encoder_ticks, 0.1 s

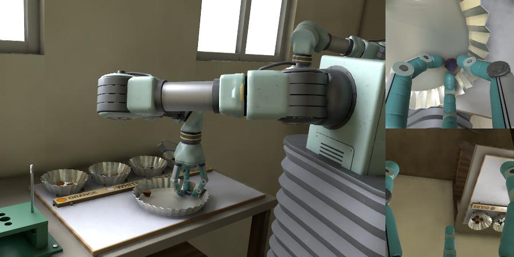R joints 103 23 -84 104 -117 121 132, 448 -64 259, 0 0 -100, 0 100 0, 142, tips 0 -82 147, 71 41 147, -71 41 147. L joints 77 63 -95 122 -131 91 23, 396 293 29, 2 -4 -100, 98 -19 2, 25, tips 0 21 147, 18 -10 146, -18 -10 147. Torso joints 347. Base. Camera -560 646 468, 91 -33 -24, -32 -94 9
3219,2307,1091,3231,716,3420,3545,142,0,-82,147,71,41,147,-71,41,147,2926,2760,962,3433,557,3084,2310,25,0,21,147,18,-10,146,-18,-10,147,347,0,0,2048

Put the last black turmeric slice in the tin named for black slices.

3219,2307,1091,3230,716,3420,3545,142,0,-82,147,71,41,147,-71,41,147,2925,2760,963,3433,557,3082,2311,24,0,18,147,16,-9,147,-16,-9,147,346,0,0,2048
